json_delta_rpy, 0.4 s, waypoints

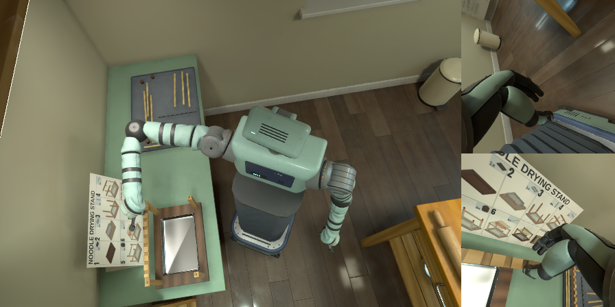R 363 -479 1081, -7 22 -97, 0 -97 -23, 30, tips 13 18 104, 17 60 105, 3 61 105. L 39 354 555, 5 -40 -92, 79 -55 28, 30, tips 13 -18 104, 17 -61 105, 3 -60 105. Base. Camera 457 67 2300, -36 -21 -91, -37 93 -6

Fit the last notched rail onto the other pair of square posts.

{"right": {"position": {"x": -129.8, "y": -65.3, "z": -23.1}, "rotation": {"roll": 1.5, "pitch": 5.0, "yaw": -20.8}, "thumb": {"thumb_x": 0.2, "thumb_y": 0.0, "thumb_z": 0.0}, "middle": {"middle_x": 0.0, "middle_y": -0.1, "middle_z": 0.0}}, "left": {"position": {"x": -0.3, "y": 0.0, "z": 0.0}, "thumb": {"thumb_x": 0.2, "thumb_y": -0.4, "thumb_z": 0.0}}}
